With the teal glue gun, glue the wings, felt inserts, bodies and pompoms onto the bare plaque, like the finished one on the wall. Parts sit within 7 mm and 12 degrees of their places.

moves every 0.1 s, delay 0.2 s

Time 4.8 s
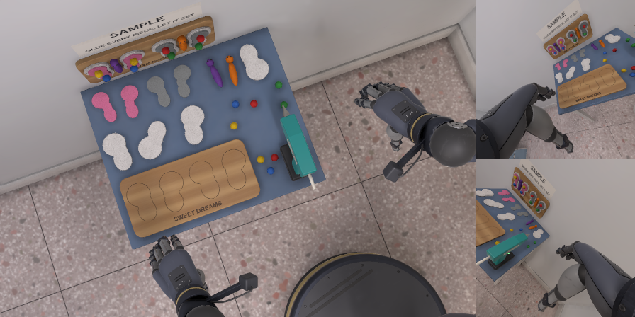C582 R572775309500600500443500582096t515488623i521606624m504606625r487607622l472604602e659760302 L477786239500600500557500418096t515512623i521394624m504394625r487393622l472396602e472779153

hold
B500500503
B500500510
B500500521
L499500499 B500500532
R498500499 B500500542
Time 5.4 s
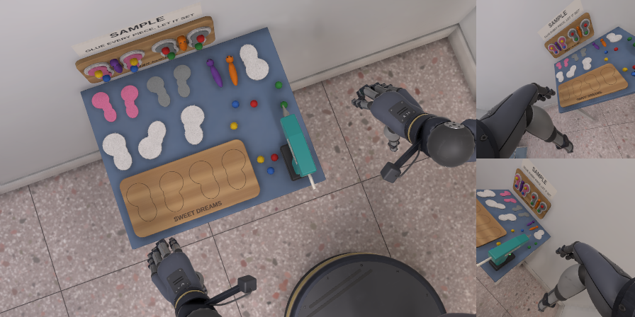C582 R568775308500600500440500580096t515488623i521606624m504606625r487607622l472604602e656760303 L476786236500600500560500420096t515512623i521394624m504394625r487393622l472396602e472779149

L499500498 B500500550
B500500557
R500499499 B500500564
B500500570
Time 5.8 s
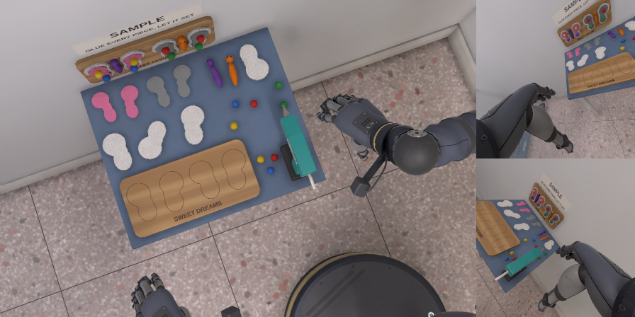C582 R549775301500600500429500571096t515488623i521606624m504606625r487607622l472604602e636760308 L468786215500600500571500429096t515512623i521394624m504394625r487393622l472396602e477779129

L500500499 B500500575
R499500499 B500500577
B500500579
B500500580
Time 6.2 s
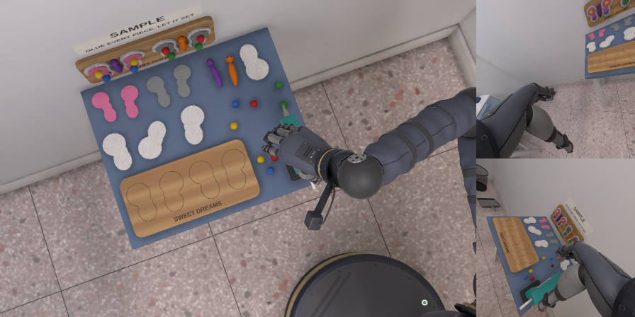C582 R525775287500600500417500556096t515488623i521606624m504606625r487607622l472604602e613760311 L462786187500600500583500444096t515512623i521394624m504394625r487393622l472396602e487779108

B500500579
B500500576
B500500572
B500500567
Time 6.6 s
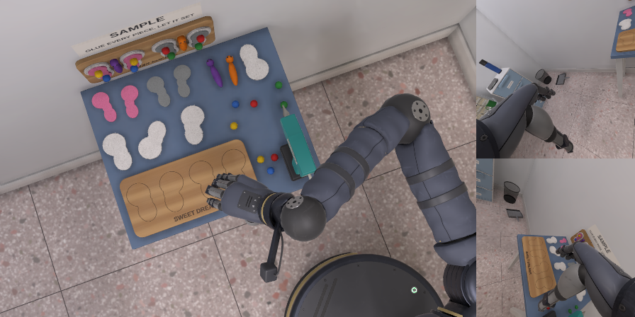C582 R501775263500600500406500534096t515488623i521606624m504606625r487607622l472604602e580760308 L464786151500600500594500466096t515512623i521394624m504394625r487393622l472396602e506779080

B500500561
R501499501 B500500553
B500500545
B500500536
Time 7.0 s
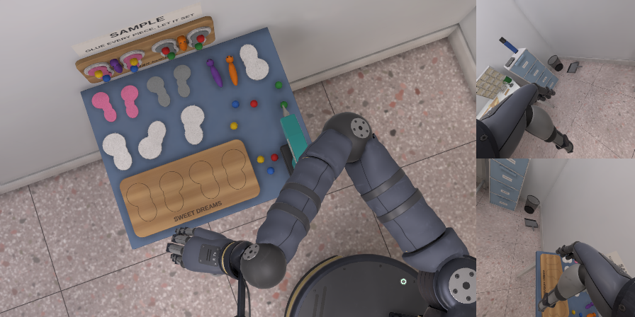C582 R484775238500600500401500513096t515488623i521606624m504606625r487607622l472604602e548760297 L472786121500600500599500487096t515512623i521394624m504394625r487393622l472396602e532779058

R500500502 L500500501 B500500526
L500500502 B500500515
R501500502 B501500506
L499499502 B508500501
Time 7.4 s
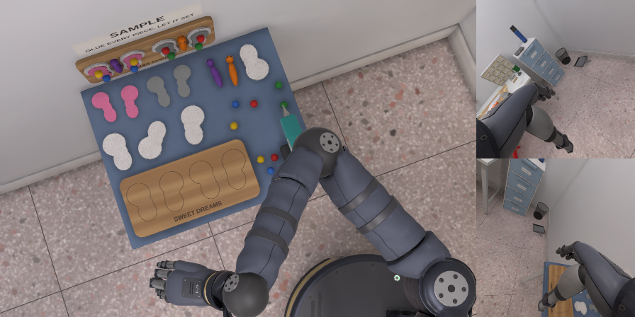C582 R479775227500600500400500505096t515488623i521606624m504606625r487607622l472604602e538760292 L477786109500600500600500495096t515512623i521394624m504394625r487393622l472396602e542779052

B520500499
R497502500 B533500499
B544500499
B553500499
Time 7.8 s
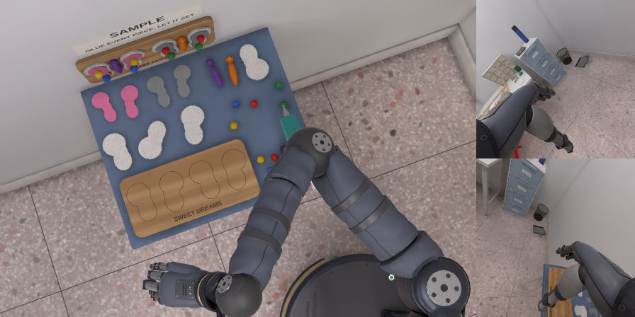C582 R472774228499600500400499505096t515488623i521606624m504606625r487607622l472604602e531760292 L470785110499600500600501496096t515512623i521394624m504394625r487393622l472396602e534779053

L499501500 B559500499
B562500499
B562500499
L500500500 B559500499
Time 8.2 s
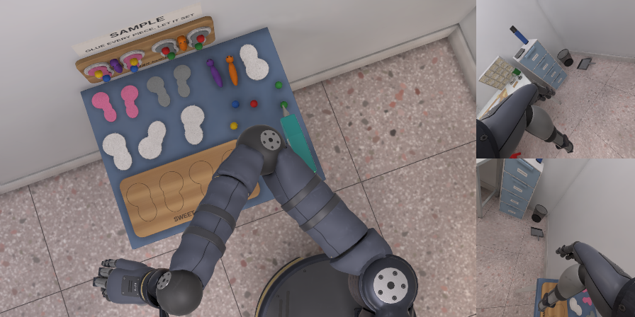C582 R450775229500600500400500505096t515488623i521606624m504606625r487607622l472604602e513760293 L447786111500600500600500495096t515512623i521394624m504394625r487393622l472396602e515779054

B554500500
B545500500
B534500500
B521500500
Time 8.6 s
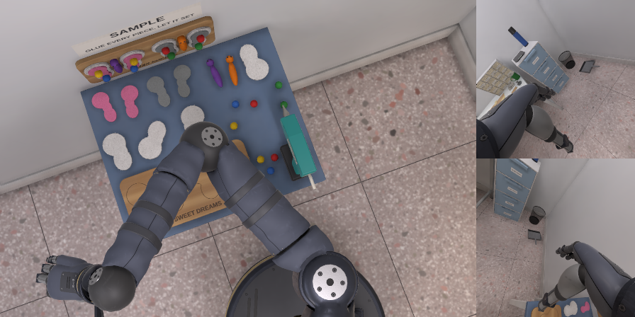C582 R422775231500600500400500505096t515488623i521606624m504606625r487607622l472604602e483760295 L419786113500600500600500495096t515512623i521394624m504394625r487393622l472396602e485779055

B509500499
B501500496
B499500490
B500500482
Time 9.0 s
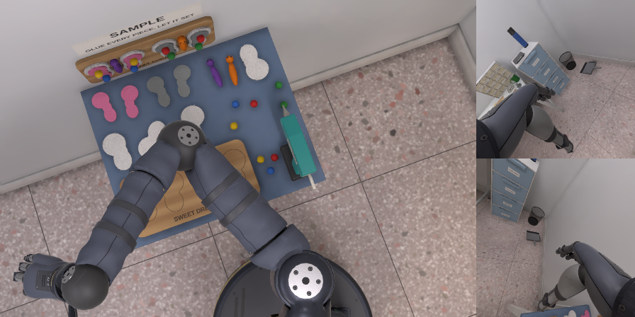C582 R417775231500600500400500506096t515488623i521606624m504606625r487607622l472604602e477760295 L414786114500600500600500495096t515512623i521394624m504394625r487393622l472396602e479779056

B500500473
R499501502 L498501502 B500500466
B500500460
B500500454
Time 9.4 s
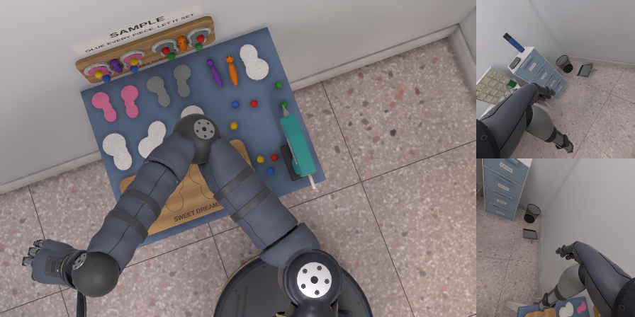C582 R422775241500600500401500513096t515488623i521606624m504606625r487607622l472604602e487760300 L410786124500600500599500487096t515512623i521394624m504394625r487393622l472396602e470779061

B500500448
B500500442
R500500501 L500500501 B500500436
B500500431
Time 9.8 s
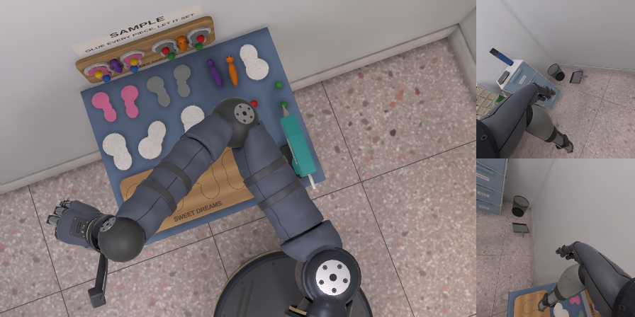C582 R434775260500600500404500528096t515488623i521606624m504606625r487607622l472604602e507760308 L403786146500600500596500472096t515512623i521394624m504394625r487393622l472396602e453779075

L501499501 B500500428
R501500500 B500500425
B500500421
B500500419
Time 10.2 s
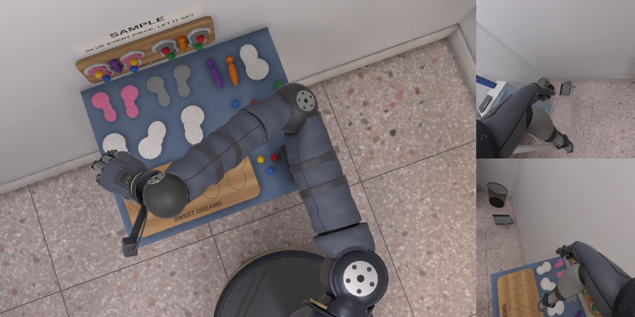C582 R454775282500600500412500548096t515488623i521606624m504606625r487607622l472604602e536760314 L400786178500600500588500452096t515512623i521394624m504394625r487393622l472396602e433779098

B500500418
B500500417
B500500416
B500500416
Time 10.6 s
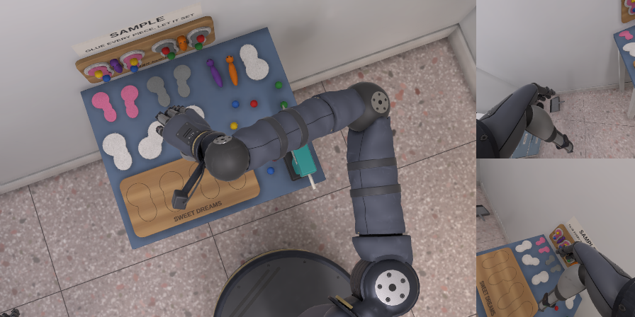C582 R484775302500600500427500569096t515488623i521606624m504606625r487607622l472604602e571760312 L405786214500600500573500432096t515512623i521394624m504394625r487393622l472396602e417779129

B500500418
B500500420
B500500423
B500500426
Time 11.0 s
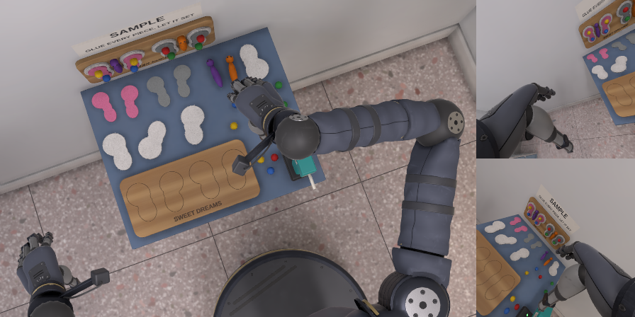C582 R517775314500600500446500584096t515488623i521606624m504606625r487607622l472604602e603760302 L419786249500600500554500416096t515512623i521394624m504394625r487393622l472396602e409779163

B500500430
B500500435
B500500440
B500500446
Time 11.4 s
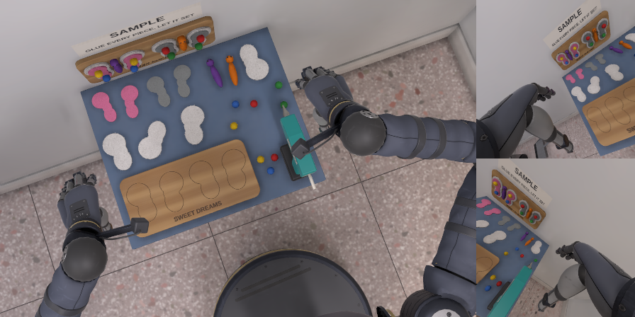C582 R547775317500600500466500594096t515488623i521606624m504606625r487607622l472604602e629760287 L437786274500600500534500406096t515512623i521394624m504394625r487393622l472396602e409779193

B500500451
B500500458
L499500499 B500500464
R499499500 B500500472
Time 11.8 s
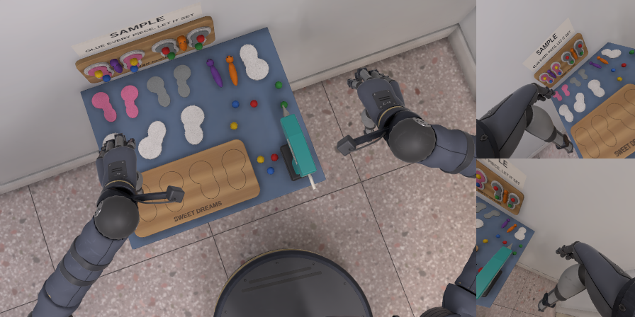C582 R568775316500600500480500598096t515488623i521606624m504606625r487607622l472604602e645760274 L453786290500600500520500402096t515512623i521394624m504394625r487393622l472396602e413779213

B500500479
B500500487
R498500500 L499500499 B500500494
hold
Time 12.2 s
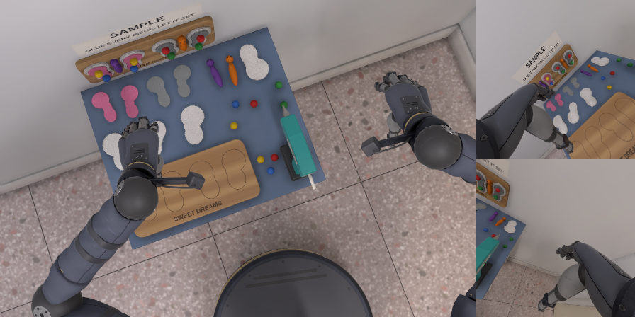C582 R577775314500600500487500599096t515488623i521606624m504606625r487607622l472604602e650760268 L461786296500600500513500401096t515512623i521394624m504394625r487393622l472396602e415779221

hold
hold
R501500500 L500500500
hold
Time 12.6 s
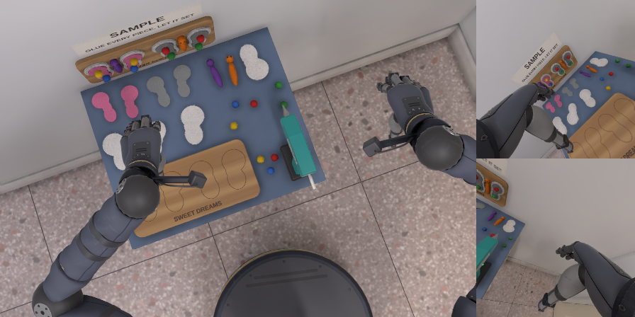C582 R577775314500600500487500599096t515488623i521606624m504606625r487607622l472604602e651760267 L461786296500600500513500401096t515512623i521394624m504394625r487393622l472396602e416779222

hold
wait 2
Li499500500m500513500r500505501
Li497500500m500539491r500528499l501515506
Li495500500m501557468r501560478l505546502
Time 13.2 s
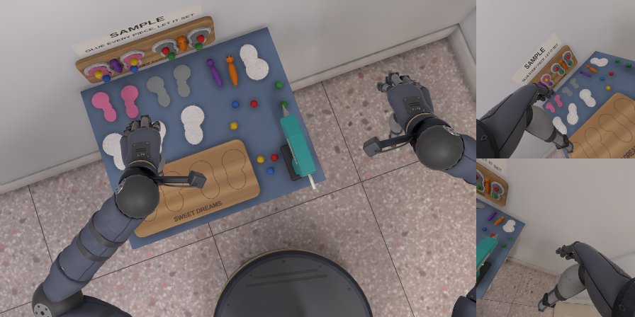C582 R577775314500600500487500599096t515488623i521606624m504606625r487607622l472604602e651760267 L461786296500600500513500401096t515512623i521394624m504396625r488394622l472396602e416779222

Li495500500m502547453r502559452l507564478
Lm502524459r503536447l506548454
Lr502509466l503521458
hold
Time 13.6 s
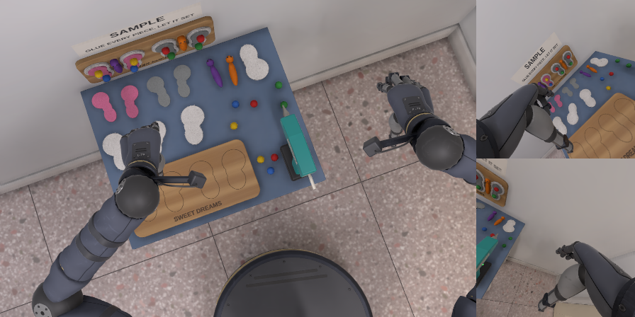C582 R577775314500600500487500599096t515488623i521606624m504606625r487607622l472604602e651760267 L461786296500600500513500401072t515512623i515395624m506456581r490460579l478460584e416779222

Lr500499497l500499493
Ll500499497
Lr500500499
hold
Ll501500499
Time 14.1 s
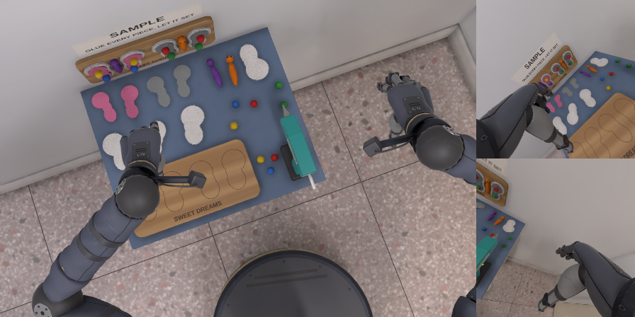C582 R577775314500600500487500599096t515488623i521606624m504606625r487607622l472604602e651760267 L461786296500600500513500401072t515512623i515395624m506457575r490459566l478461560e416779222

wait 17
R495505502502501503500t500508501i500492501m500492500r500492500l500494503 L504507501500506500500t500492502i500514502
R490512504505503507500t500512501i500488501m500488500r500488500l500491505 L508515503500513500500t500488501i500517498
R486519506507504510500t500512501i500487501m500488500r500488500 L511521505500518500500t500489501i500515496
R484524509508504513500t500512500i500489500m500488500r500488500l501494503 L513524506500522500500t500490499i500512487
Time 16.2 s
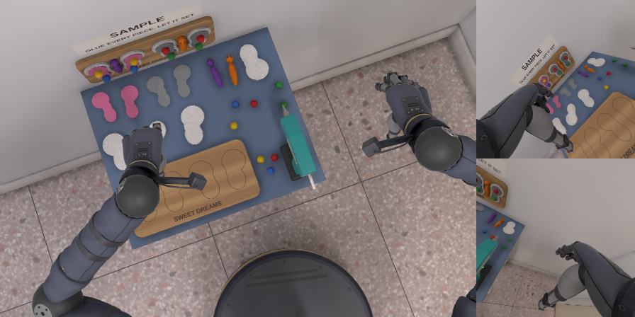C582 R575777315495600503490496599089t515495624i521598626m504600625r488600622l472599605e651762267 L463789296500600500504500400059t515506625i515407625m506457575r490460566l479461560e416781221

R483533512510505516500t500505500i500499500m500497500r500494500l501495502 L515527506500524500500t500491494i501510485
R486541514512505519500t500512500i500495500m500497500r500494500l501493502 L516529506500525500500t500488487i500504493
R493547514512504521500t500504500i500498500m500497500l500498501 L516529506501525499500t500488483i500503494
R502550512512503521500t500504500i500496500m500495500r500496500l500495501e521536470 L516528506501525499500t500491494i500504497m500500499
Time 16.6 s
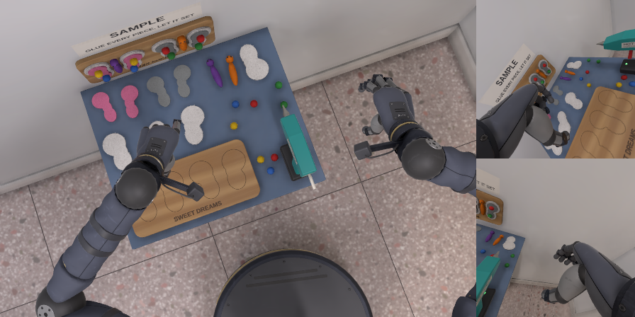C582 R567791321473594519499480598070t515506624i521590626m504591625r488589622l473591608e655774263 L469801299499600499469499405038t516492619i516421610m506457575r490460566l479461560e416786220

R512550509510503520500i500497500m500495500e523530465 L516528506500526500500t500489502i502513493m500500497r500500498l500499498
R520549505508502518500t500511500i500495500m500498500 L516529506500526500500t500500499i500500499m500499500r500499500l500499500
R527548500507503518500t501525496i500488499m500495499 L516529506500525500500t500502495m500500501r500500501
R529545492505504518500t500498500i500499500m500499500 L515529506500525500500r500500501l500500501
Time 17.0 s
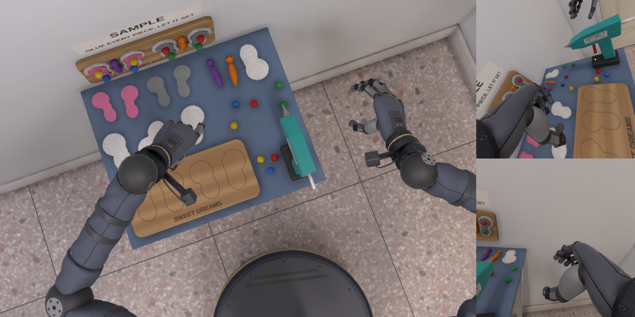C582 R570812326448579533511468594059t515511624i521585626m504586625r488585622l473586609e664788249 L476813302500600500435500424022t516480613i517429605m506456573r490460565l479461559e419792222

R523538480503508519500 L515527506501525500500t500502497
R513529470502513520500i500506500 L514526505501523500500
R498518464502517519500e496534470 L511522504500519500500
R485508462502520519500e484542479 L508517504500515500500
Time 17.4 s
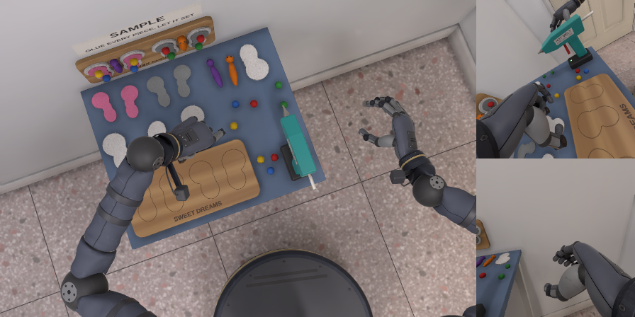C582 R579827320434562542528468590055t515513624i521583626m504584625r488585622l473586609e670795235 L482824304500600500414500449030t516484607i516423607m506457574r490460566l478461560e424796226

R474500462503521518500 L505510503500509500500
R467496462503522517500
R462493463503522516500e437566484
R459491465503522515500e425561484 L499499499
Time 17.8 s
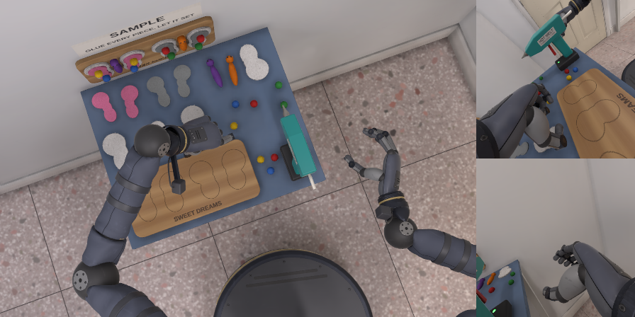C582 R570828303437540567564478574060t515510624i521584625m504585625r488585622l473586609e658821222 L485830306500600499406500466030t516484607i516422607m506457574r490460566l478461560e429800231

R458491468503521514500e419551483
R459491471503519513500e420538484
R464491476503515510500e432524487
R471492482502511508500e447513490
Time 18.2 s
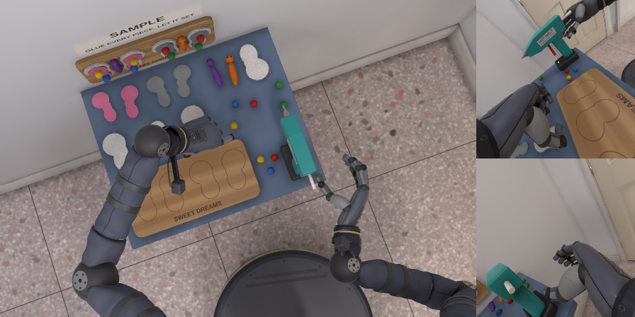C582 R554824289454524585587492549060t515510624i521584625m504585625r488585622l473586609e625843215 L485830306500600500406500466030t516484607i516422607m506457574r490460566l478461560e429800231

R478494486502509506500e459507493
R483496489502507505500
R490498494501504503500
hold
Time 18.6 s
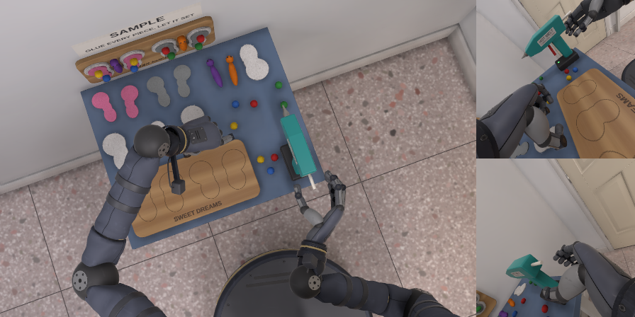C582 R544821283465518592593499536060t515510624i521584625m504585625r488585622l473586609e606847211 L485830306500600500406500466030t516484607i516422607m506457574r490460566l478461560e429800231

hold
hold
hold
R497501511
